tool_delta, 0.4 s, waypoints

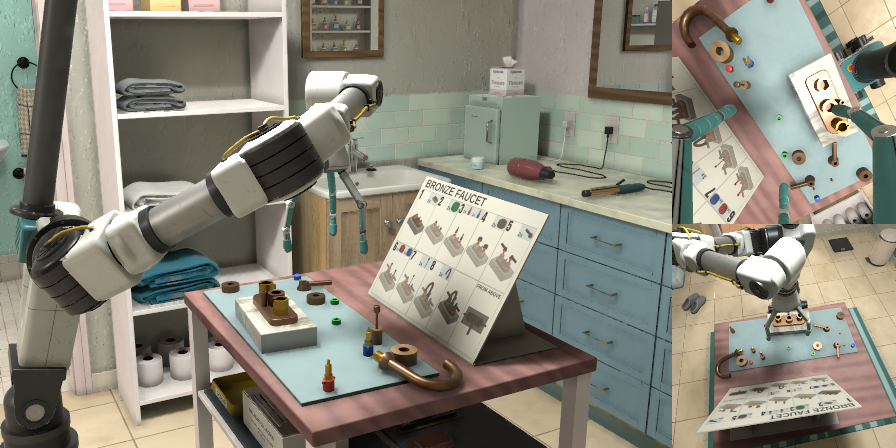R -18 396 1420, 0 100 0, -81 0 59, 153, tips 0 -83 200, 72 41 200, -72 41 200. Base. Camera 581, 0 25 97, 100 1 0

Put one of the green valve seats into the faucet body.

R489497542500500500467t500518500i483490500m516491500 B500500500
